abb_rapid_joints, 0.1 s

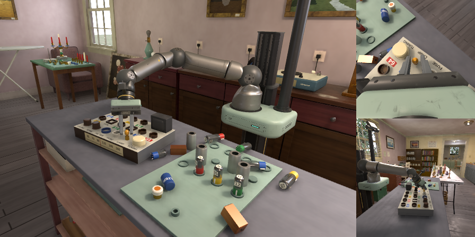R joints 62 77 78 81 137 -49 -52, 690 -128 87, 41 54 -74, 80 -60 1, 26. Torso joints 476. Base. Camera 1118 555 460, -67 -65 -37, -70 71 2
MoveAbsJ [62.1,77.4,78.2,80.8,136.7,-49.3,-51.8], vmax, fine, tool0;
g_MoveTo 25.7;
Set_torso [475.6];
Set_base [0.0,0.0,0.0];

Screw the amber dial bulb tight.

MoveAbsJ [52.3,78.4,79.0,64.8,135.5,-72.2,-70.4], vmax, fine, tool0;
